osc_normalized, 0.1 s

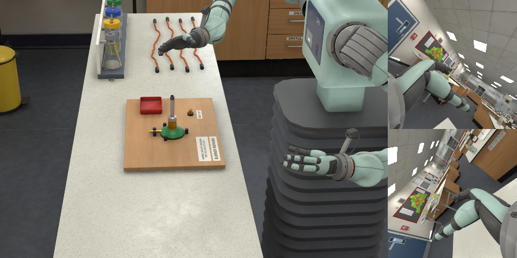R 459 -51 395, 15 98 16, 95 -10 -29, 81, tips 13 -10 103, 20 89 104, 5 90 105. L 233 485 357, 92 -37 11, -32 -90 -30, 81, tips 13 10 103, 18 -89 104, 3 -89 105. Base. Camera 556 1698 1145, -7 -86 -51, -100 8 1

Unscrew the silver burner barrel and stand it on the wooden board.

[0.005, -0.008, 0.002, 0.043, 0.045, -0.014, -1.00, 0.000, 0.000, 0.000, 0.000, 0.000, 0.000, 0.000, 0.000, 0.000, 0.000, 0.000, 0.000, 0.000, 0.000, 0.000, -1.00, 0.000, 0.000, 0.000, 0.000, 0.000, 0.000, 0.000, 0.000, 0.000, 0.000, 0.000, 0.000]
